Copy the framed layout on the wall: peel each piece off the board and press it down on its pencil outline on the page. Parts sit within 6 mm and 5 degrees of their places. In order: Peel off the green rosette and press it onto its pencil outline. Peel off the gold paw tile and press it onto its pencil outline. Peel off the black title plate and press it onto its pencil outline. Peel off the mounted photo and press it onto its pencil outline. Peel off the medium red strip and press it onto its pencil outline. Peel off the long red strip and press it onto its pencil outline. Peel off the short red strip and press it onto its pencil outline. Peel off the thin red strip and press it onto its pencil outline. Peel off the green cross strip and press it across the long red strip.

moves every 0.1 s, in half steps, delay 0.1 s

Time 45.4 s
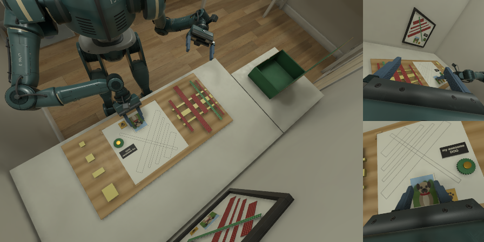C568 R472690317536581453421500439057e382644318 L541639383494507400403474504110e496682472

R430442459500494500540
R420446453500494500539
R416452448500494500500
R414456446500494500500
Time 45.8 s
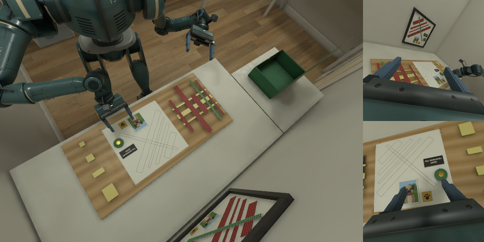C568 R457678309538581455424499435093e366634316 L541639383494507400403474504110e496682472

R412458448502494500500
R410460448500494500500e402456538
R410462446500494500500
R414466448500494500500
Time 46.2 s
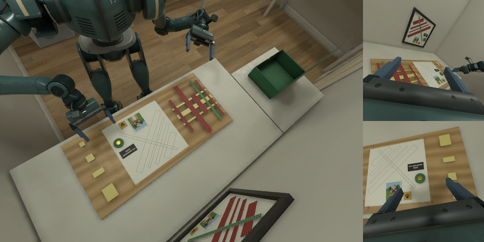C568 R438669297540581456427500432110e344626322 L541639383494507400403474504110e496682472

R422470453500494500500
R436478459
R453484470500496500500
R477492485
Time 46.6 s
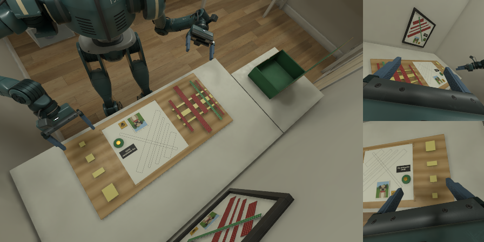C568 R423663288542581458429500429110e329620332 L541639383494507400403474504110e496682472

hold
hold
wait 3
R500500500 L498500498
L496500494500502502500
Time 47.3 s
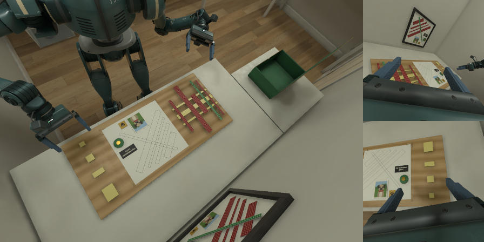C568 R421663287542581459430500429110e327620333 L541639383494507400403474504110e496682472

L493500486500504504500
L491500478500508508500e513506483
L485498471500510510500e515508475
L480498463500512510500e519510473
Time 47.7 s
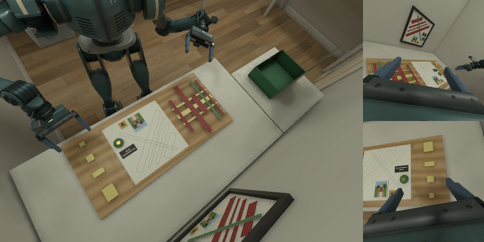C568 R421663287542581458430500429110e327620333 L540639380491506401404472507110e497682471

L474498457499514512500e525510471
L470498451501516514500e530510465
L464496446503518514500e532508459
L456494442505520514500e536506454
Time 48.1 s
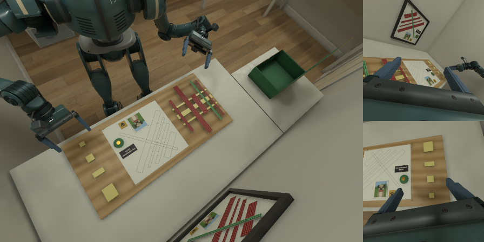C568 R421663287542581459430500429110e327620333 L535638371480505402409463517110e502684464

L451492440505522512500e538504452
L445492438509524512500e542502446
L439494437511524513500e542498444
L433494439516524511500e545494442
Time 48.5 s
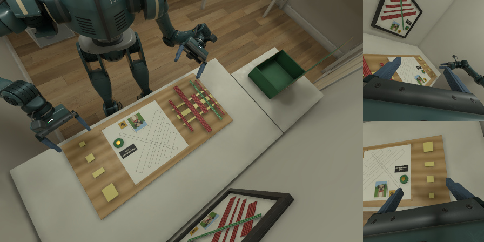C568 R421663287542581458430500429110e327620333 L524637358464507407416453529110e511685453

L428496441518524507500e547490440
L426500445520522505500e549484438
L424504449524520501500
L424508453526518497500
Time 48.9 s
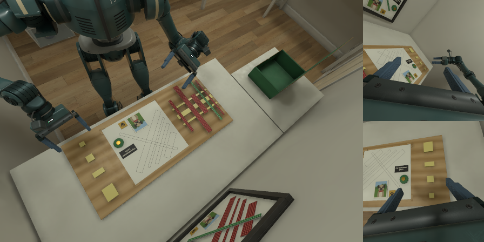C568 R421663287542581459430500429110e327620333 L509636345448516416425444536110e521683441

L426516459528516495500e549466438
L432524463530512491500e548462444
L439530469531508487500e546456446
L449536474531504485500e546452448
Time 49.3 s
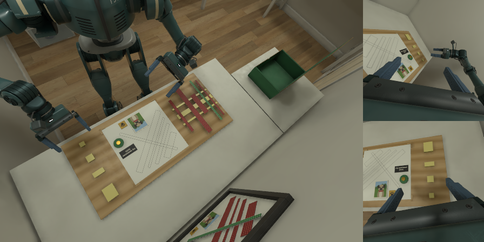C568 R421663287542581458430500429110e327620333 L494640336440534427427440532110e531676427

L461542478531498483500e544450454
L473548481531494479500e542444456
L485552483529488477500e540440462
L499552486527484475500e537440468
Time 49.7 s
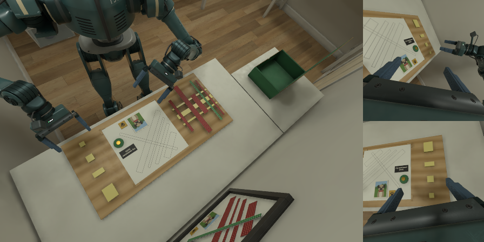C568 R421663287542581458430500429110e327620333 L485649331446557437419443518110e540666417

L513554489525482475500e535440471
L526554491521478475500e531440477
L538550492519476475500e529442483
L548544494517474475500e527442487
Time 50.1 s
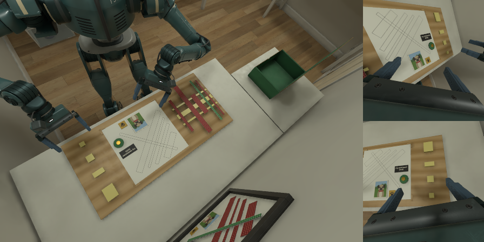C568 R421663287542581459430500429110e327620333 L488661328467575443410458496110e548653411

L556542496513472475500e524444491
L562538499509472476500e522448497
L566532501507472476500e518450497
L566524501507472478500e516456499
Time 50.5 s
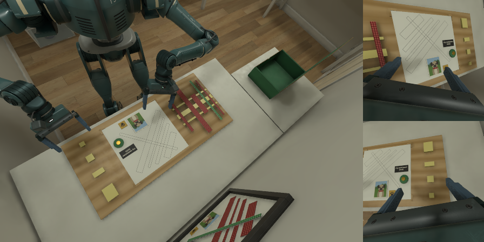C568 R421663287542581459430500429110e327620333 L500669328493585447407476474110e553641409

L566520503505472480500e514458501
L564516505503474482500e512462503
L562512505501478484500e512466507
L556508506501480486500e510470506
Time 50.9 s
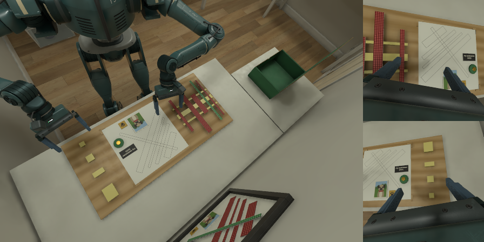C568 R421663286542581459430500429110e327620333 L514674328516586451411490455110e556632410

L550506506499482488500e508472506
L542504506498484490500e506480506
L534502505498488492500e504488506
L526502505500490494500e504490504
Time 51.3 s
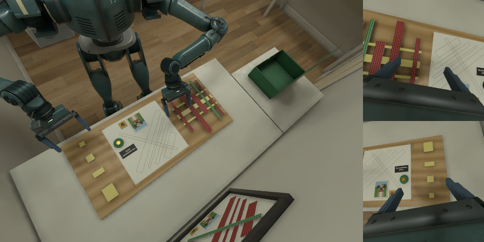C568 R421663287542581459430500429110e327620333 L525675330529583454418498443110e558627411

L516502503500494496500e502490500
L508500500
hold
hold
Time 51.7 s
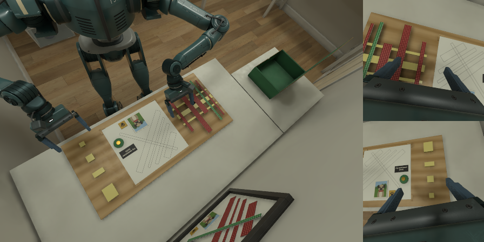C568 R421663287542581459430500429110e327620333 L529675331534582455420500439110e558625412

hold
L502520500500500500460
L504536500500500500460
L504530500500500500460
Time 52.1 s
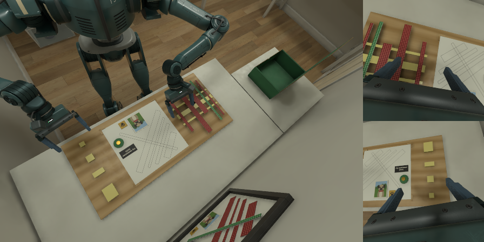C568 R421663287542581459430500429110e327620333 L529678331534583455420500439105e558625412

L502510498500500500460
L500500500500500500460
L500498500500500500460
L500498500500500500460
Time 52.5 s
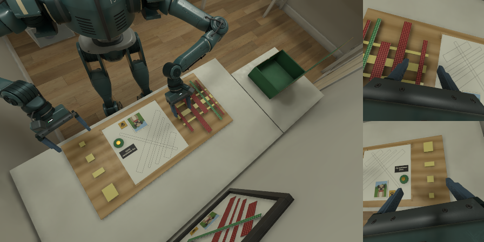C568 R421663287542581459430500429110e327620333 L530681331534582455420500439069e558627412

L500504500500500500460
L502530498500498500500
L506556496
L506556496
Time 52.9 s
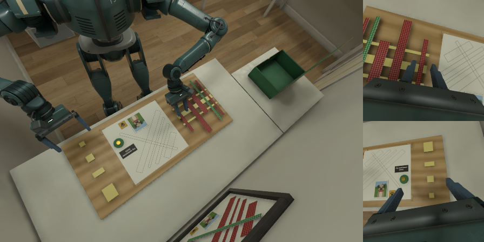C568 R421663287542581459430500429110e327620333 L530684330535582455421500439033e558628412

L504538498
L500520500
hold
L500500500
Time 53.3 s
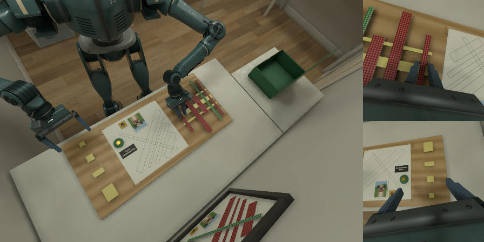C568 R421663287542581459430500429110e327620333 L531692330535582455421500439024e557632412

hold
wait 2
L500506500
L500512500
L500516500
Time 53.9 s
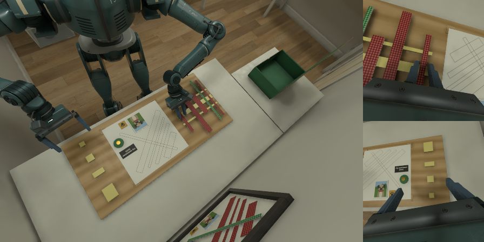C568 R421663287542581459430500429110e327620333 L531692330535582455421500439024e557632412

L500512500
hold
hold
L500504500500500502497
hold
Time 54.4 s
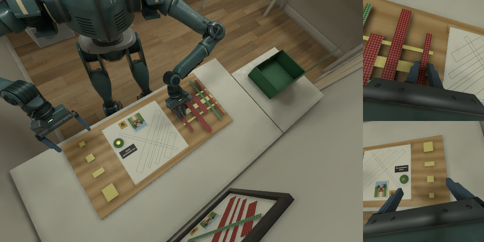C568 R421663287542581459430500429110e327620333 L531694330535582455421500439024e557633412

L498504500500500500497
hold
L498504500500500502497
L500504500500500502500
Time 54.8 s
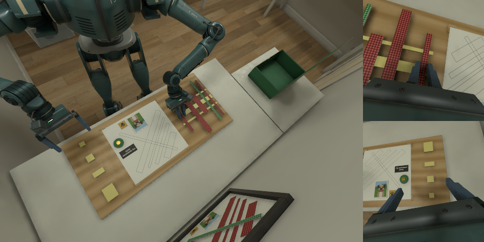C568 R421663287542581459430500429110e327620333 L531694330535582455421500439019e557633412

L500504500500500500497
hold
hold
hold
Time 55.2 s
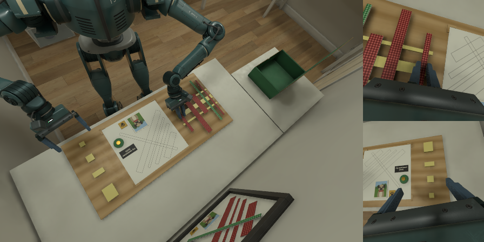C568 R421663287542581459430500429110e327620333 L531694330535582455421500439016e557633412

L500494502
L498480500502502502500
L493466488500508502500e502480494
L485464475500516500500e501478486
L474470461500526500500
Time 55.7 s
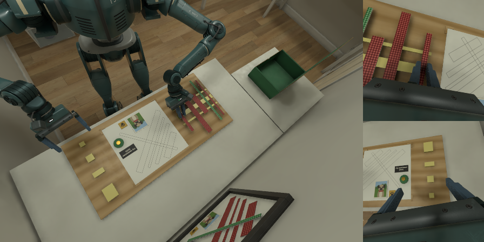C568 R421663287542581459430500429110e327620333 L530690329533582454420500441015e557631412

L468480451500532500500
L464486444500536500500
L462492446500536500500
L464494446498536500500
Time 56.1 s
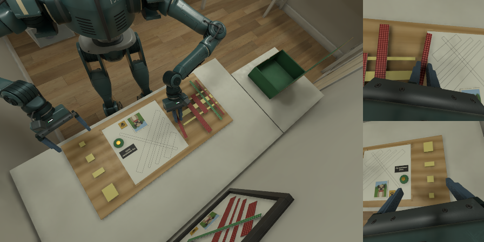C568 R421663287542581459430500429110e327620333 L524685319523583448409500460015e556629406

L464498446498538502500
L464502446500538502500
L462504446500536500500e482492463
L462508446500536500500
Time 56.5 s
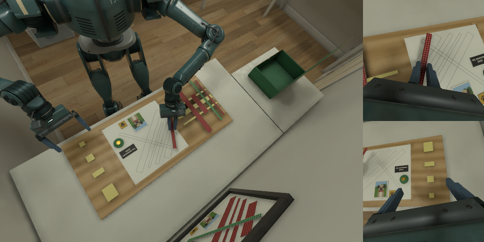C568 R421663287542581458430500429110e327620333 L517685308508582444401500486015e553629400

L464510448500536500500
L468514455500532500500
L472514461498528500500
L481518473498520502500
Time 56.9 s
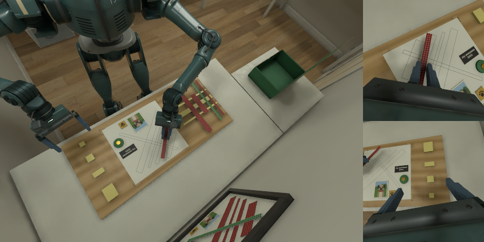C568 R421663287542581459430500429110e327620333 L510687296494583444401500511015e548628391

L487518483500512502500
L494512492500506500500
hold
hold
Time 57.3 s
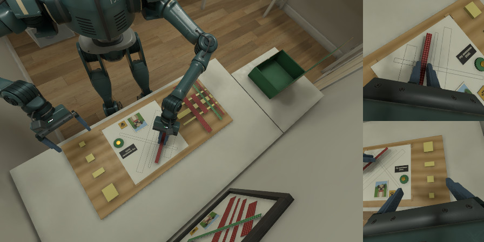C568 R421663287542581459430500429110e327620333 L507690292488582445402500521015e545630388

hold
hold
L502514500500498500500
L506526498
L504522500
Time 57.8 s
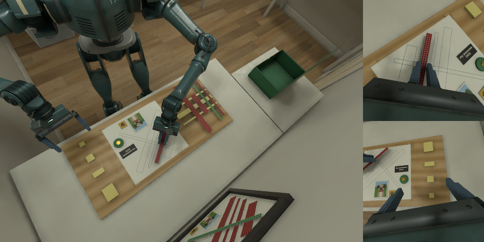C568 R421663287542581459430500429110e327620333 L507691292488582444402500521015e545631388

L502508500
L498506500
L500512500500500500507
hold
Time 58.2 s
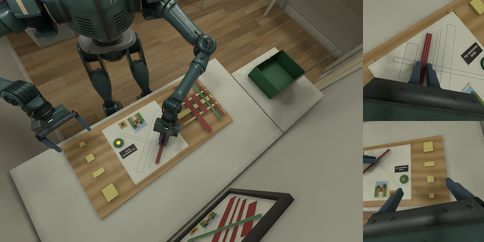C568 R421663287542581459430500429110e327620333 L508694292488582444402500521015e544632388

hold
L500502500
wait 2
L502494502
L502486504500500500478
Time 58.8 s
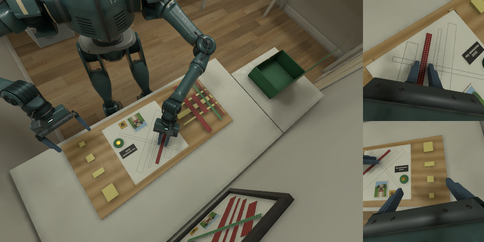C568 R421663287542581459430500429110e327620333 L507695292488582444402500521022e544633388

hold
L500496500
L500506500
L500512500
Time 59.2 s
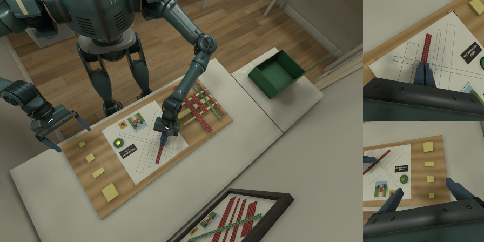C568 R421663287542581459430500429110e327620333 L508694293488582444402500521000e545632389

L500512500
L500508500
L500508500
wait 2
L500496500
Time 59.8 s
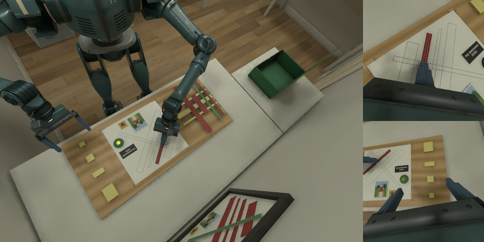C568 R421663287542581458430500429110e327620333 L508695293488582444402500521000e545633389

L502484504502498500540
L511470515500492500500
L527466529500484500500e525476525
L542470548500474500500
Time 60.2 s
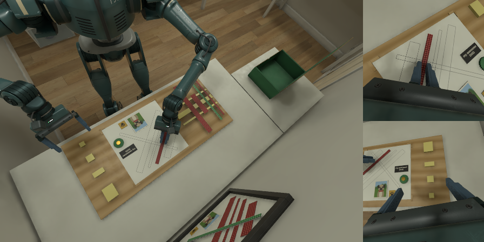C568 R421663286542581459430500429110e327620333 L509691295490582444401500517017e546631390

L553478562502468500500
L557484569500464500500
L561490571500464498500
L559494571502464498500
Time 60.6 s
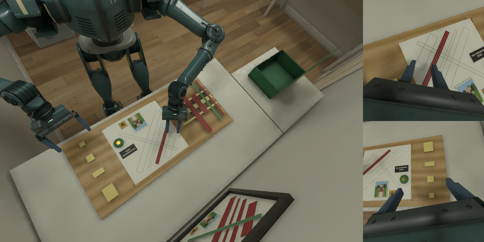C568 R421663287542581459430500429110e327620333 L520686308504582443400500493040e554628401

L559496569502464500500
L559500571500464500500
L559502571500464500500e518490557
L557502571502464500500
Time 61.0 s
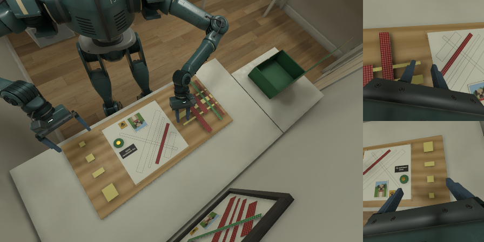C568 R421663287542581459430500429110e327620333 L532686323518582446405500468040e559627414

L557504569502464500500
L551508562502468500500
L544512554500472500500
L530512537500480500500
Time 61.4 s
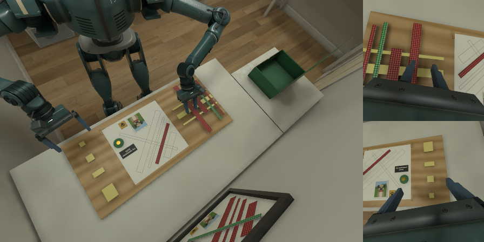C568 R421663287542581459430500429110e327620333 L543687338530583453416500445040e561626426

L519514523500488500500
L510508510
L504504504502498500500
hold
